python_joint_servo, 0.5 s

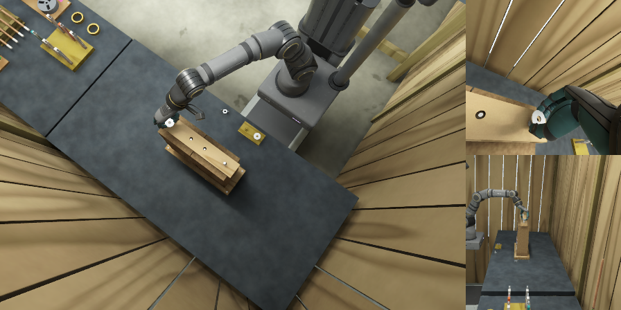R joints 34 20 14 66 -12 58 11, 549 -212 341, 0 0 -100, 87 -50 0, 22, tips 13 20 104, 17 55 105, 3 54 105. Torso joints 495. Base. Camera 662 126 1296, -16 -11 -98, -60 80 0
arm.servo_j([0.588, 0.347, 0.252, 1.156, -0.205, 1.010, 0.194])
arm.gripper.move(0.022)
arm.move_thumb(0.013, 0.020, 0.104)
arm.move_index(0.017, 0.055, 0.105)
arm.move_middle(0.003, 0.054, 0.105)
torso.move(0.495)
base.move(0.000, 0.000, 0.000)

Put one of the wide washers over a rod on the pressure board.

arm.servo_j([0.592, 0.345, 0.252, 1.163, -0.202, 1.004, 0.190])
arm.gripper.move(0.007)
arm.move_thumb(0.014, 0.038, 0.099)
arm.move_index(0.017, 0.044, 0.102)
arm.move_middle(0.003, 0.048, 0.103)
